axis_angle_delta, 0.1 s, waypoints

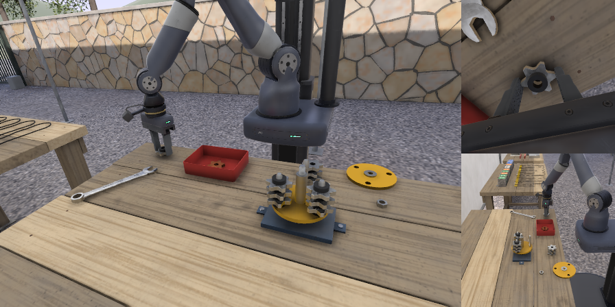R 346 -314 844, 0 -1 -100, -26 -96 1, 51. Base. Camera 947 231 1210, -80 -39 -46, -41 91 -7

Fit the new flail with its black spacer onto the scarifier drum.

position: 1.1 4.7 3.6; rotation: -0.12 -0.20 0.97 0.6; gripper: 4.0
base: 0.1 0.0 0.0
